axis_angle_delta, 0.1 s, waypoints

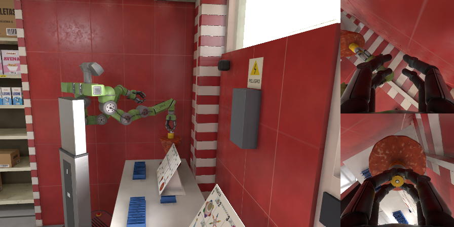R 673 -328 355, 0 1 -100, 43 -90 -1, 0, tips 19 -6 146, 18 6 146, -18 11 145, -18 -10 146. L 545 -83 637, 89 -30 -35, 45 38 81, 23, tips 19 19 146, 18 -20 147, -18 -20 147, -18 20 147. Base. Camera -835 -1679 864, 73 66 -17, 67 -74 1

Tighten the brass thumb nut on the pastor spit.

right position: 0.1 -0.1 0.2; rotation: -0.01 0.01 -1.00 27.3; thumb: 0.0 0.9 -0.4; index: 0.0 -1.3 -0.7; middle: 0.0 -1.3 -0.6; ring: 0.0 1.4 -0.7
left position: 0.0 0.0 0.2; rotation: 0.35 -0.81 0.48 0.4; gripper: 2.3; thumb: 0.0 0.0 0.1; index: 0.0 0.0 0.0; middle: 0.0 -0.1 0.0; ring: 0.0 0.0 0.0
base: 0.0 0.0 0.0
